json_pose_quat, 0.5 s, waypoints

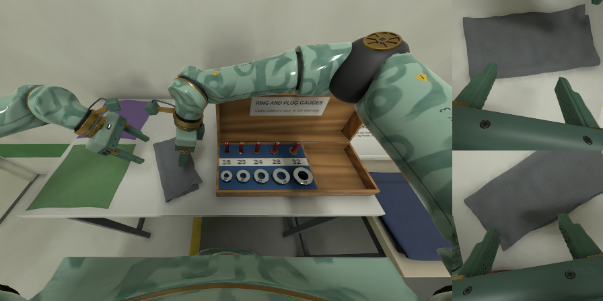R 415 134 102, -5 31 -95, 99 12 -2, 74. L 427 264 99, 7 -52 -85, -99 -10 -2, 74. Base. Head 0 54. Camera 148 0 479, 58 0 -81, 0 -100 0
{"right": {"position": [0.415, 0.134, 0.102], "rotation": [0.125, -0.655, -0.739, -0.100], "gripper": 0.074}, "left": {"position": [0.427, 0.264, 0.099], "rotation": [0.174, 0.712, -0.647, 0.208], "gripper": 0.074}, "base": [0.000, 0.000, 0.000], "head": [0.001, 0.949]}

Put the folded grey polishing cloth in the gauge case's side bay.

{"right": {"position": [0.438, 0.147, 0.093], "rotation": [0.143, -0.549, -0.818, -0.091], "gripper": 0.077}, "left": {"position": [0.399, 0.247, 0.091], "rotation": [0.184, 0.786, -0.527, 0.267], "gripper": 0.080}, "head": [0.002, 0.949]}
